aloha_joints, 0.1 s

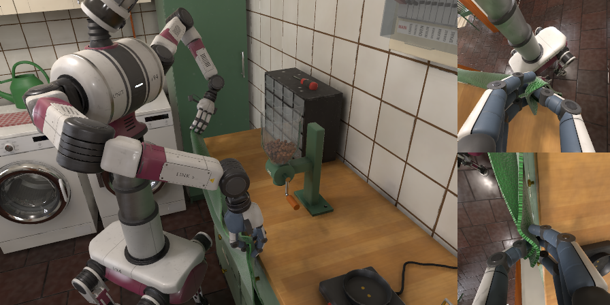R joints 95 29 61 75 -78 -55 -1, 627 -176 977, 13 13 -98, 71 68 18, 2, tips 0 -11 146, 23 1 145, 0 10 149, -23 -3 144. L joints 46 119 75 125 -47 -53 -80, 85 389 977, -13 -68 -72, -73 56 -39, 5, tips 0 7 142, 23 -6 145, 0 -16 148, -23 -7 145. Torso joints 338. Camera 920 -774 1640, -43 76 -49, 88 47 -6
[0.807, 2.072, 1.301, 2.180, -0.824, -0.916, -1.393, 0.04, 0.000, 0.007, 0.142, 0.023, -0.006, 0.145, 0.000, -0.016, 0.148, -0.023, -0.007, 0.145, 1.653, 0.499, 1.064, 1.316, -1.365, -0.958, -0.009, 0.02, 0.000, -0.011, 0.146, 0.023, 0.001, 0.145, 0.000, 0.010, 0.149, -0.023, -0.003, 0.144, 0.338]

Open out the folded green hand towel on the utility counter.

[0.756, 1.963, 1.439, 2.102, -0.952, -0.946, -1.190, 0.00, 0.000, -0.001, 0.139, 0.023, -0.004, 0.144, 0.000, -0.004, 0.144, -0.023, -0.004, 0.143, 1.576, 0.422, 1.089, 1.182, -1.356, -0.857, -0.056, 0.00, 0.000, 0.005, 0.138, 0.023, -0.003, 0.143, 0.000, -0.004, 0.143, -0.023, -0.004, 0.144, 0.338]
